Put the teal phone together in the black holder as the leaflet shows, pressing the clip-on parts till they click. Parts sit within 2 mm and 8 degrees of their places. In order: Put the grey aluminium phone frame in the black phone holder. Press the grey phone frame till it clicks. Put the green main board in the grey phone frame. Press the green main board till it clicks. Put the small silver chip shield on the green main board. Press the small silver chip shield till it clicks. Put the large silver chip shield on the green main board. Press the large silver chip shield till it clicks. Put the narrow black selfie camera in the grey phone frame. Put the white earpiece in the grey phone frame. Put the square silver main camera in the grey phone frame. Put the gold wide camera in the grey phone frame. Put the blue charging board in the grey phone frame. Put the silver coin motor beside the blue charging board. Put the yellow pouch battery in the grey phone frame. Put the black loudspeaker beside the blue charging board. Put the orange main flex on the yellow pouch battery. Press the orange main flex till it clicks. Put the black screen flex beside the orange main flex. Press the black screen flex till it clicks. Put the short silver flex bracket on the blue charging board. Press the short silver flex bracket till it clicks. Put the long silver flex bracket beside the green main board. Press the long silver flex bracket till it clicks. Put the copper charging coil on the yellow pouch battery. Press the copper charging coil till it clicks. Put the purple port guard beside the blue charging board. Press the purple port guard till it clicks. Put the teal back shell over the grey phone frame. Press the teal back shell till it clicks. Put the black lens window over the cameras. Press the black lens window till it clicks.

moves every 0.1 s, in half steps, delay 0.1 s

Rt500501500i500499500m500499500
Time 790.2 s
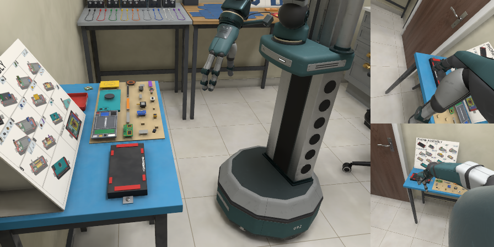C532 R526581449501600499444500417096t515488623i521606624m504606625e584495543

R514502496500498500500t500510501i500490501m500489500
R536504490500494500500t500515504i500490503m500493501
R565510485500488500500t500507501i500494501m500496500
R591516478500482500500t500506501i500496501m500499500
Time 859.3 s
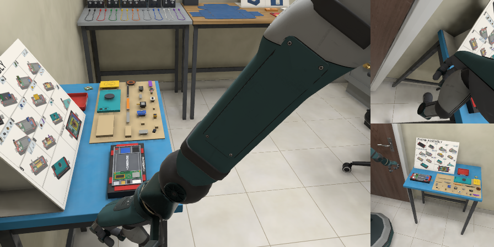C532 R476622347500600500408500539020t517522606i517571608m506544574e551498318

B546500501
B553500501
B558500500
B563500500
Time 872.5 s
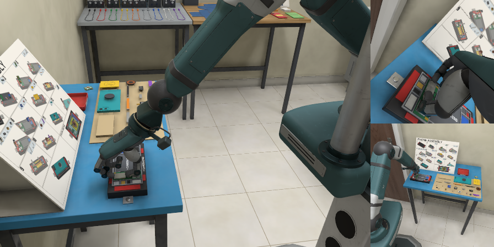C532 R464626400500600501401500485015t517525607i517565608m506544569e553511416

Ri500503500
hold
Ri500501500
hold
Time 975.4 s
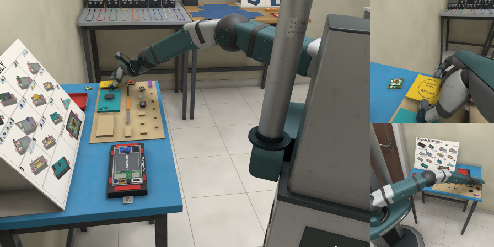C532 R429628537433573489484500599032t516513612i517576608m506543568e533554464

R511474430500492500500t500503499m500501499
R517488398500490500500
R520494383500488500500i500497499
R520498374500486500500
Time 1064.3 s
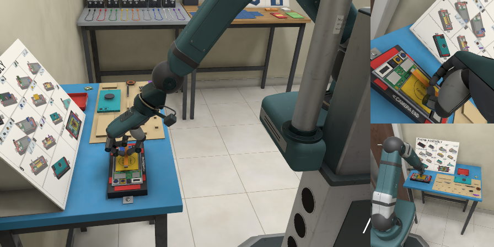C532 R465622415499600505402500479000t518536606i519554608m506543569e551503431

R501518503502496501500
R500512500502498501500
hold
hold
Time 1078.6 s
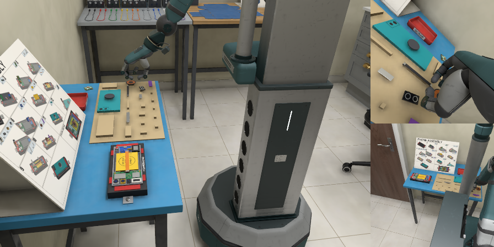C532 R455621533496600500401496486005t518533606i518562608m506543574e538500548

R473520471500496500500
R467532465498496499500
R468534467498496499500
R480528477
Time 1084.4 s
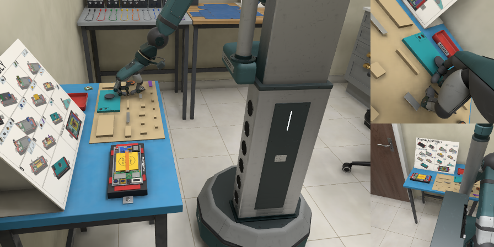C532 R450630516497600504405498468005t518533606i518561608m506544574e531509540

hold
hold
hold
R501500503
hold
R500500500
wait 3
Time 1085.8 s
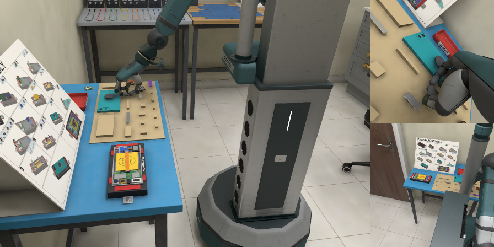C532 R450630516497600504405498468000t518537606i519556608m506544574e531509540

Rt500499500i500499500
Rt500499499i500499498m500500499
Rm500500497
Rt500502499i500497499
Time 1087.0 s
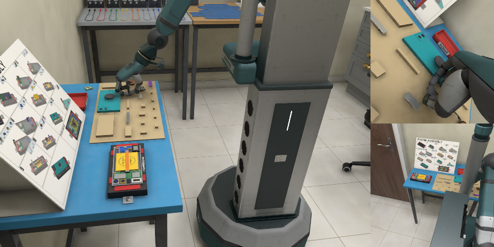C532 R450630516497600504405498468000t518537606i519554608m507544568e531509540

R502492501
R502490501
R500486500
R500484500
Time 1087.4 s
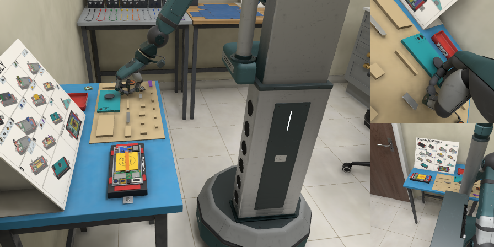C532 R450628516497600504405499468000t518537606i519554608m507544568e532508540

R500484500
R500486500
R500488500
R500490500
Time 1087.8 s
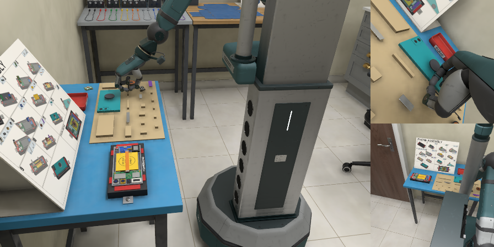C532 R450625516497600504405498468000t518537606i519554608m507544568e533506541

R500492500
hold
hold
hold
R497494503499500502500
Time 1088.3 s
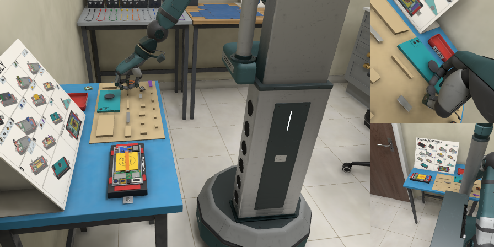C532 R450624516497600504405499468000t518537606i519554608m507544568e534505541

R492488506498502506500
R481490513495506509500
R473494519495510511500
R461498525491512514500
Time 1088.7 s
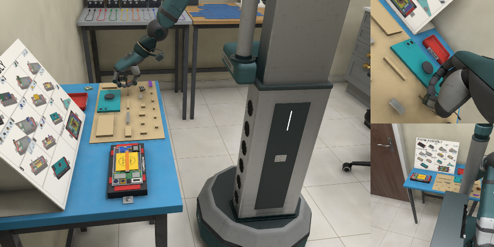C532 R447622517492600502404493471000t518537606i519554608m507544568e534505542

R455498530490512518500
R458500529493512517500
R464500527493510515500t500501500
R473498521495508511500
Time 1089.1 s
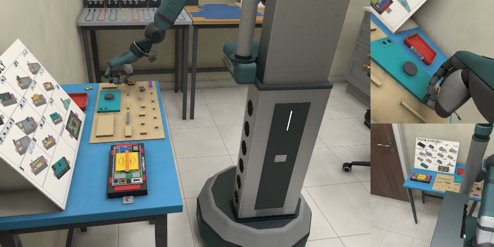C532 R438622523482598498404481480000t518537606i519554608m507544568e531508544

R481498515495506509500
R489498509
R497500503
hold
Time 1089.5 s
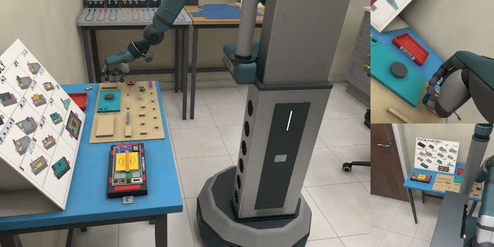C532 R434621525476597496404476484000t518537606i519554608m507544568e529509545

hold
B498500499
B491500498
B481500496
B471500494
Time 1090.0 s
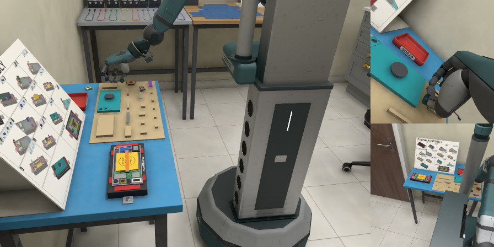C532 R435621525476597496404476484000t518537606i519553608m507544568e529509544

B462500491
B453501489
B446501487
B440501488
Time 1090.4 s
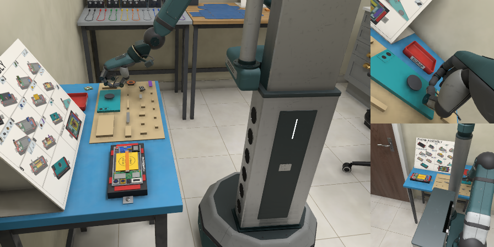C532 R436621513476597496404476487000t518537606i519553608m507544568e531509530

B435501487
B431501485
B430501485
B430501485
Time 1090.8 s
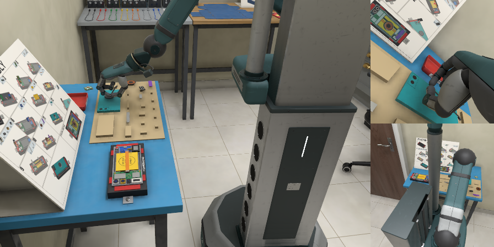C532 R438621493476597497403476491000t518537606i519553608m507544568e534509506

B431501485
B434501485
B438501487
B444501488
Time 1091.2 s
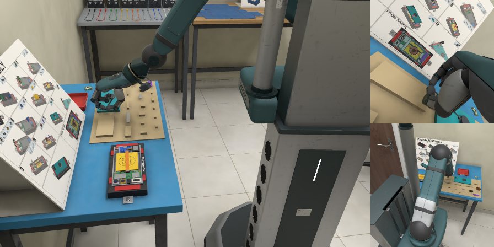C532 R439621471476597499403476495000t518537606i519553608m507544568e535509480

B451501490
B460500492
B469500494
B478500495
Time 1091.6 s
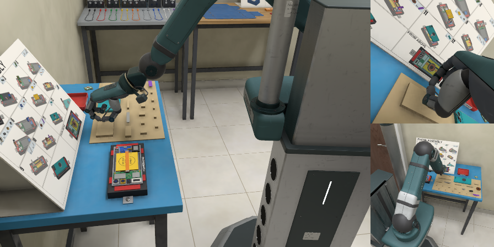C532 R439621454476597499403476498000t518537606i519553608m507544568e536509460

B488500496
hold
hold
hold
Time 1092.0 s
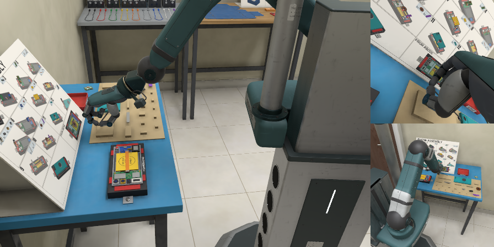C532 R439621450476597500403476499000t518537606i519553608m507544568e536509455

hold
R500508506
R500516515500502500500
R499522516
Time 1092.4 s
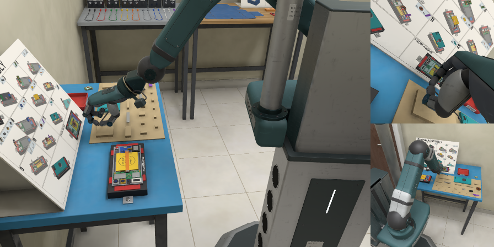C532 R439622451476597500403476499000t518537606i519553608m507544568e536510455

R500526513500502500500
R501522509500502500500
R501516504
hold
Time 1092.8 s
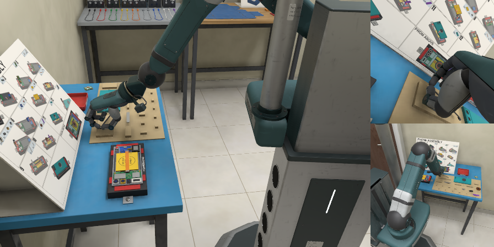C532 R439627453476597500403476501000t518537606i519553608m507544568e533513456

R500502500
hold
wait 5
R496500499
R494500498
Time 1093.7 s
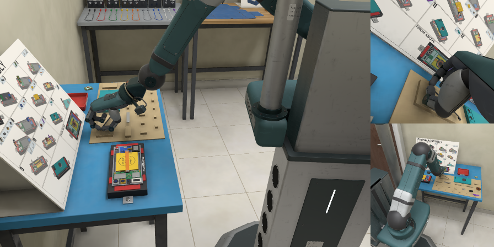C532 R439628453476597500403476501000t518537606i519553608m507544568e533513456

R494502498
R496504499
R498504499
R500504500
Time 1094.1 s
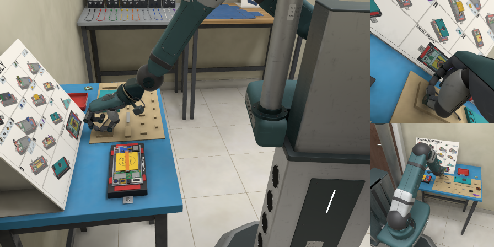C532 R438629453476597500403476501000t518537606i519553608m507544568e532514456

hold
hold
hold
Rt500501500i500499499
Rt500501500i500499500
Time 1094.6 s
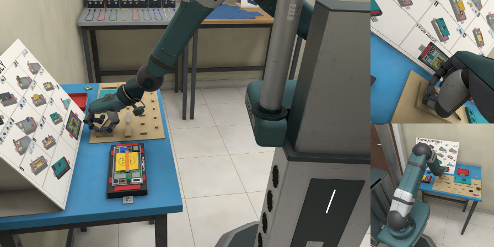C532 R438629453476597500403476501000t518537606i519554608m507544568e532515456

Rt500498500i500502500
Rt500495502i499505500
Rt500492501i499509499m500500502
Rt500497500m500499503
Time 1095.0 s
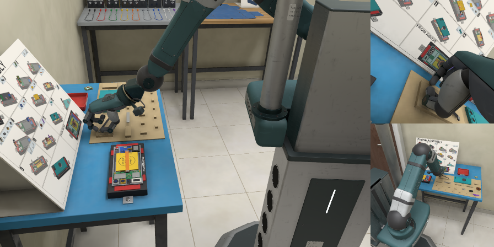C532 R438629453476597500403476501001t518534607i518557608m507544568e532515456

Ri500504500m500499503
Ri500501500m500500502
Rm500501503
hold
hold
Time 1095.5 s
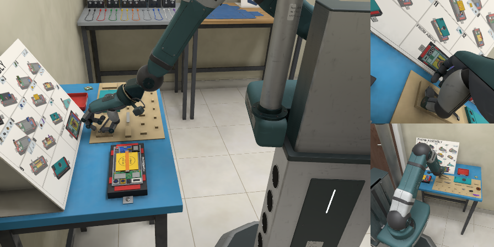C532 R438629453476597500403476501006t518532606i518562608m507543572e532515456

R502484501499500496500t500502499i500498499
R505470506499502489500m500500498
R517466526499504483500m500500497
R529472547501508477500m500500497
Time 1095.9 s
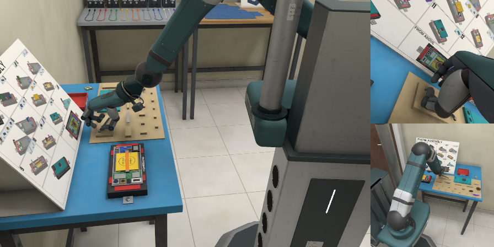C532 R439626454480598500402480501004t518533606i518561607m507544573e533512457

R534482552500508479500t500499501i500500501m499500502
R529490542499508483500m499500502
R517496526499504489500
Rm500500501
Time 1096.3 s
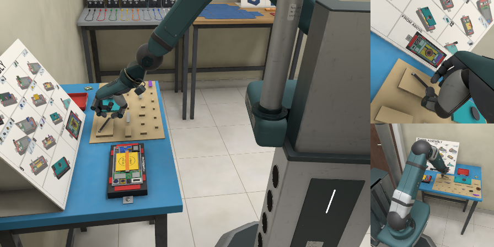C532 R445622463494600500400494507004t518533606i518561608m506544573e538507460

R501498504501500498500
Rm500500501
hold
B499500499
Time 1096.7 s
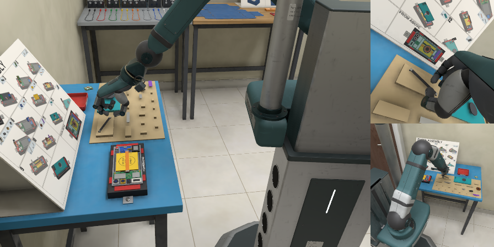C532 R446622464496600500400496508004t518533606i518561608m506544574e538507461

B490500491
B476500477
B464501465
R501500498 B463501462
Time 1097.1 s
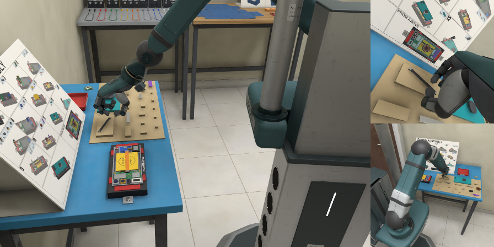C532 R447622464496600500401496511005t518533606i518561608m506544574e539507458

R501500503 B472501472
hold
R500500500
hold
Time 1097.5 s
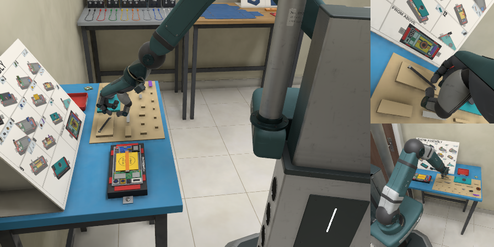C532 R448622465496600501402496519005t518533606i518561608m506544574e540507451

hold
hold
hold
hold
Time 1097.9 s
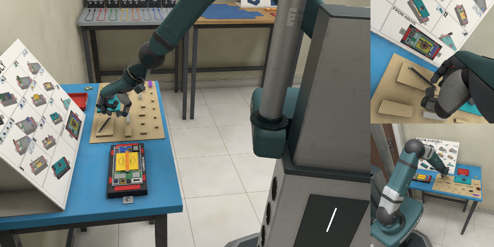C532 R448622464496600501402496518005t518533606i518561608m506544574e540507451

hold
R484508497
R466520496500498500500
R459530496
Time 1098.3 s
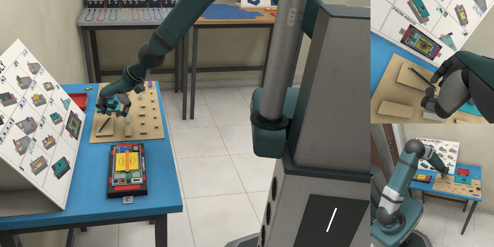C532 R447622464496600501402496518005t518533606i518561608m506544574e539508451

R464532495500498500500
R478526495
R492516498
R500508500
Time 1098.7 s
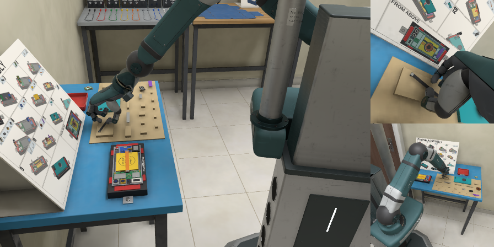C532 R440629463497600501401497517005t518533606i518561608m506544574e533515451

hold
hold
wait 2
Rt500505500i501495500
hold
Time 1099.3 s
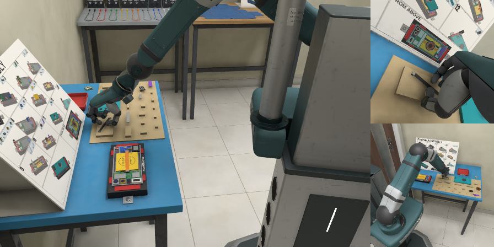C532 R440630463496600501401496517005t518533606i518561608m506544574e532516452

R500500500i500495500
Ri500495500
Ri500495500
Rt500497500i500499500
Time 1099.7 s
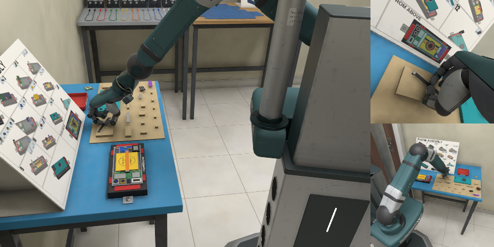C532 R440630463496600501401496517000t518537607i519556608m506544574e532516452

Rt500499499i500498498m500500499
Rm500500497
Rt500502499i500497499
Rm500500497
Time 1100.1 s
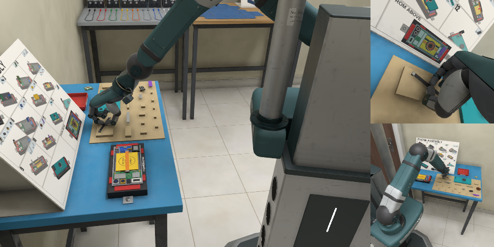C532 R440630463496600501401496517000t518536606i519554607m506544573e532516452

Rm500500497
hold
hold
hold
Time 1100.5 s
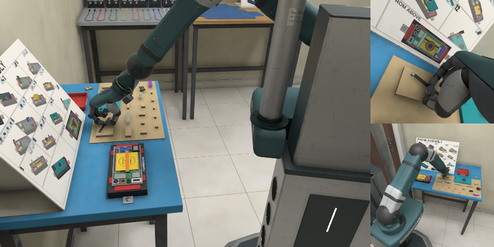C532 R440630463496600501401496517000t518536606i519553608m506544569e532516452

hold
hold
R502502501
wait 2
R500500500
hold
R500498500
R500494500
R500492500
R502492501
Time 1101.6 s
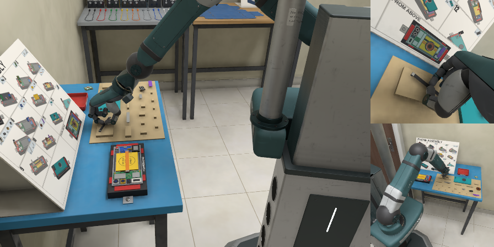C532 R440629464496600501401496517000t518536606i519553608m506544569e532516452

R500492500
R500492500
R500494500
hold
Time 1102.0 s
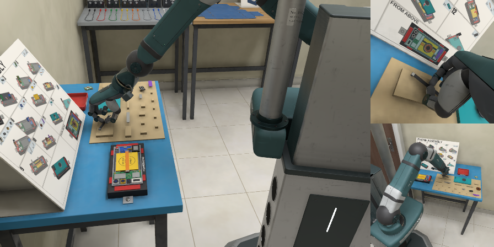C532 R440627464496600501401496517000t518536606i519553608m506544569e533515451

hold
Rt500502500i500498499
R500496500
R500494500
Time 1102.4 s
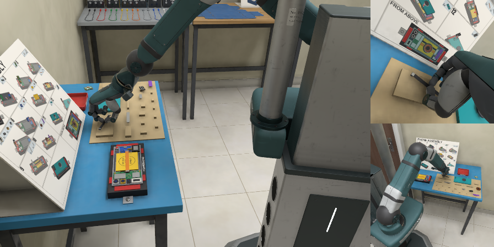C532 R440627464496600501401496517000t518536606i519553608m506544569e533514451

R500490500
R500484500
R505480497501500498500
R517482486500498494500
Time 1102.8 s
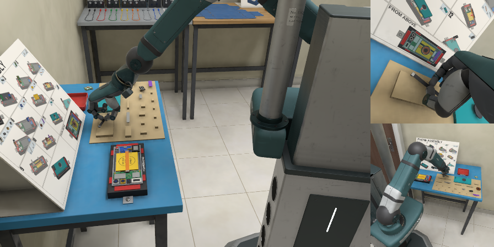C532 R440625464496600501401496517000t518536607i519552608m506544569e534513451

R532488472498496493500
R544494459499494496500
R555496452501492498500
R558496447500490500500
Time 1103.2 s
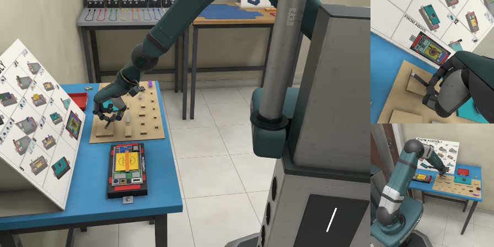C532 R447623457500600500401500513000t518536607i519552608m506544569e538509449

R559496445500490500500
R553498451499492497500
R547498458499494497500
R535500469500494500500
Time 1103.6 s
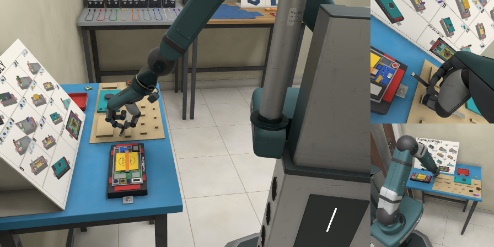C532 R459622447500600500400500507000t518536607i519552608m506544569e544502445

R524498476500496500500
R513500485
hold
hold
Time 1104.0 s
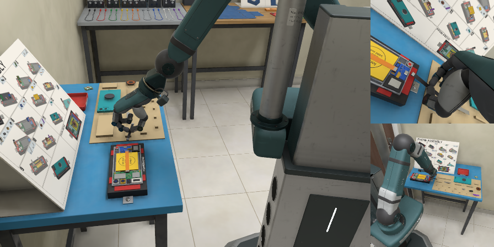C532 R463622443500600500400500505000t518536607i519552608m506544569e547500443

Rt501503499i501497499
B500500501
B499500511
B498500529
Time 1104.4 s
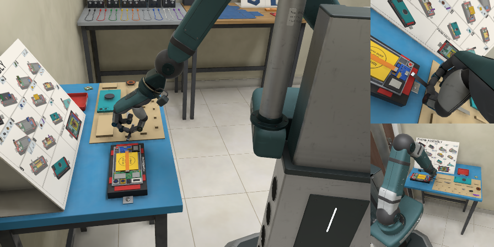C532 R463622442500600500400500504000t518537607i520551608m506544568e547500442

R499500497500498500500 B496500546
R499500496 B495500555
B495500553
R502498501500500500500t500502499i500498499 B497500542
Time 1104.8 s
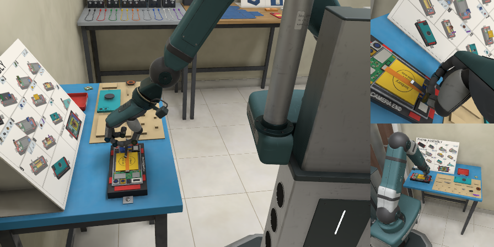C532 R462622422500600500400500491000t518538606i520551607m506544568e545500435

B498500523
R500500500 B500500491
Rt500502499
hold
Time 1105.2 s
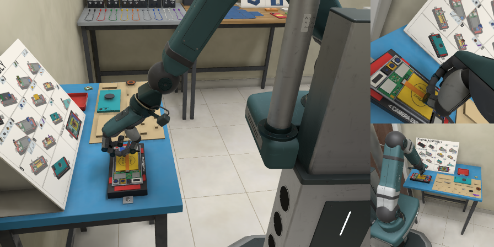C532 R462622417500600500401500487000t518538606i520550607m506544568e544500431

R501500498
hold
Rt500502499
hold
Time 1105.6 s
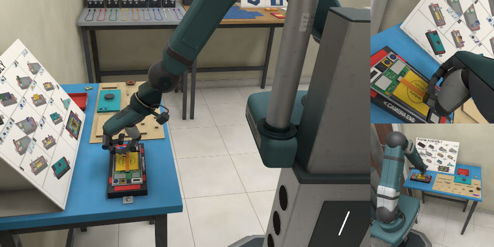C532 R462622417500600500401500487000t518538606i520550607m506544568e544500431

hold
hold
hold
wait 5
R501500517500504500500i500499499
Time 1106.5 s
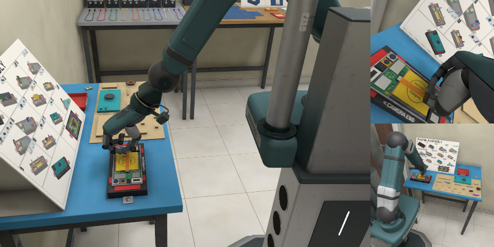C532 R462622417500600500401500487000t518539606i520550607m506544568e544500432

R503500537499506502500t500499500i499503500m500500502
R504500560501510504500t500495500i499509500m500499503
R505502577501514504500t500493501i499511501m500500505
R505504579501514504500t500495500m500499503
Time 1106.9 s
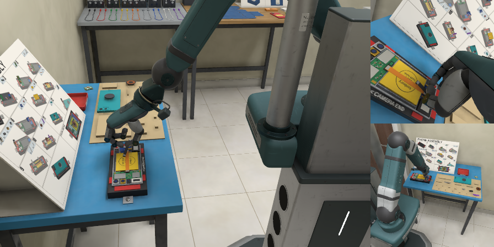C532 R463622426498600501400498493000t518536606i519556607m506543571e545499434

R503506570501514503500t500497500m500500502
R503512551501508503500
R501516530501504503500m500501501
hold
